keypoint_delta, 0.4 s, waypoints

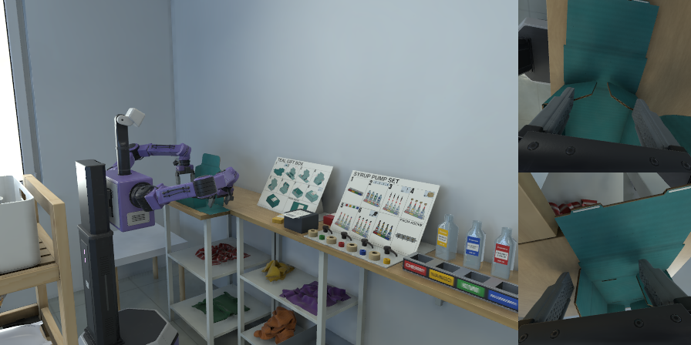R -224 571 2094, -36 82 44, -78 0 -63, 93. L -440 519 2310, 3 100 -4, 80 0 60, 83. Base. Camera 602, 0 19 98, 100 0 0

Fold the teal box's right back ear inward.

R469501497487499489518499520 L503510501501502503493499498 B500500499
